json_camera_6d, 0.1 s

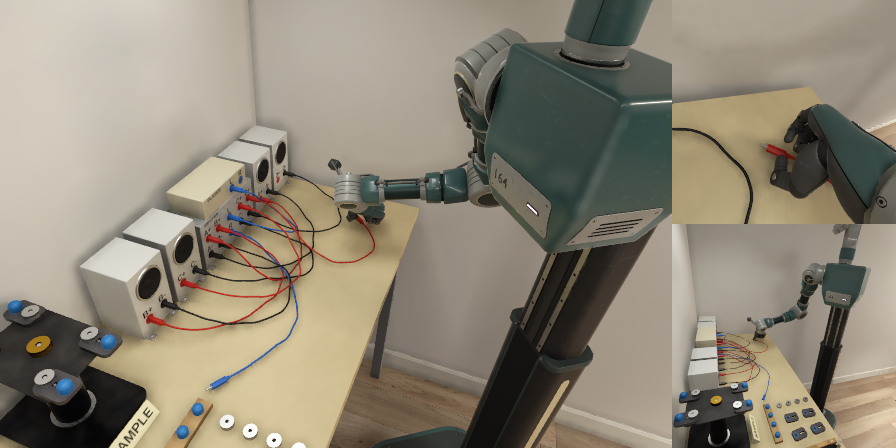R 69 -18 1287, -23 51 83, 87 -27 42, 10, tips 18 29 107, 17 65 108, 6 43 74, -10 40 66, -21 39 60. Base. Camera 776, 4 -80 -60
{"arm": {"position": [0.069, -0.018, 1.287], "rotation": [-0.440, -0.814, 0.379, 0.867, -0.275, 0.415], "gripper": 0.010, "thumb": [0.018, 0.029, 0.107], "index": [0.017, 0.065, 0.108], "middle": [0.006, 0.043, 0.074], "ring": [-0.010, 0.040, 0.066], "little": [-0.021, 0.039, 0.060]}, "base": [0.000, 0.000, 0.000]}

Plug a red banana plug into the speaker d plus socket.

{"arm": {"position": [0.069, -0.008, 1.298], "rotation": [-0.420, -0.820, 0.389, 0.879, -0.261, 0.398], "gripper": 0.010, "thumb": [0.017, 0.029, 0.107], "index": [0.018, 0.065, 0.108], "middle": [0.006, 0.044, 0.075], "ring": [-0.010, 0.040, 0.066], "little": [-0.021, 0.039, 0.059]}, "base": [0.000, 0.000, 0.000]}
